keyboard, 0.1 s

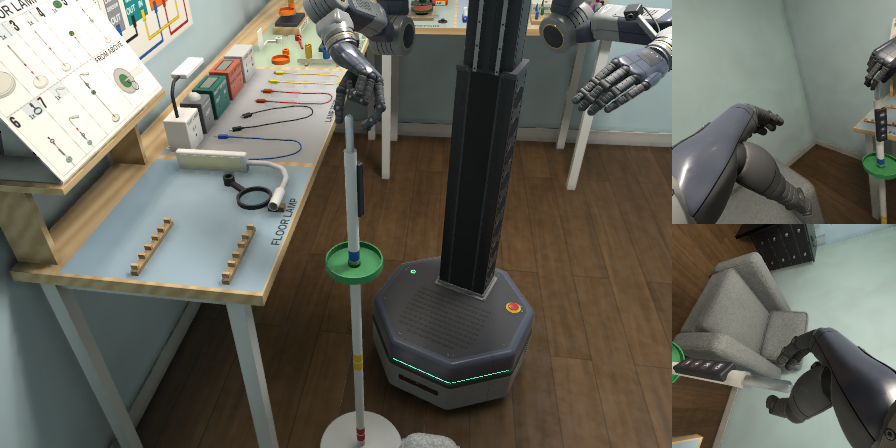R 11 483 974, -29 81 -51, 88 0 -48, 42, tips 15 18 125, 23 75 126, 7 75 125, -10 40 66, -21 39 59. L 432 455 934, -63 77 -7, 54 50 68, 96, tips 15 12 123, 21 -106 124, 4 -106 125, -13 -107 122, -28 -104 102. Base. Camera 1604, -3 60 80, 100 5 0

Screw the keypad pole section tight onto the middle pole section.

R> a1 f3 s1 i3 q1 l2
